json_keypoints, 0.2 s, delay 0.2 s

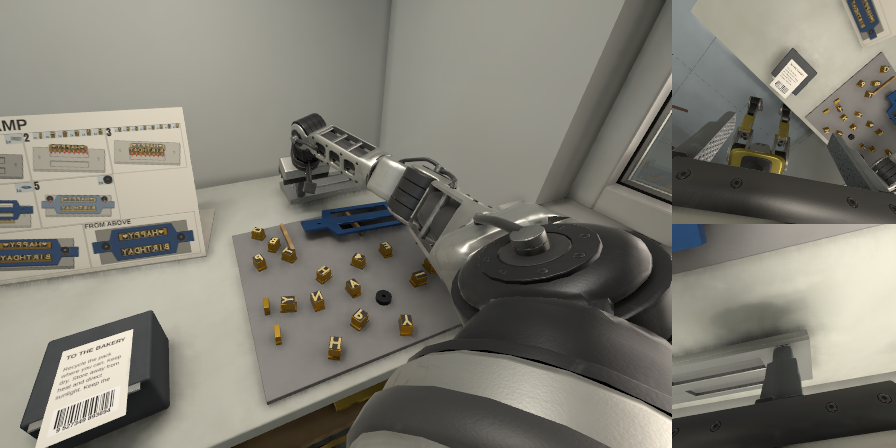R 568 -583 893, 40 -23 -89, 51 86 0, 0. L 401 -42 1276, 0 0 -100, 0 -100 0, 110. Base. Head -55 35. Camera 91 -71 1278, 47 -67 -58, -82 -58 0
{"right": {"points": [520.3, -555.3, 1000.1, 562.6, -591.9, 893.4, 572.8, -574.6, 893.5]}, "left": {"points": [401.0, -41.8, 1395.8, 401.2, -106.9, 1275.9, 401.1, 23.1, 1275.7]}, "base": [0.0, 0.0, 0.000], "head": [-0.953, 0.615]}

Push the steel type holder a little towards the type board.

{"right": {"points": [522.0, -550.2, 996.7, 563.8, -585.7, 889.5, 573.9, -568.5, 889.6]}, "left": {"points": [401.9, -41.6, 1395.7, 401.9, -106.7, 1275.8, 401.9, 23.3, 1275.7]}, "base": [0.0, -0.1, 0.000]}
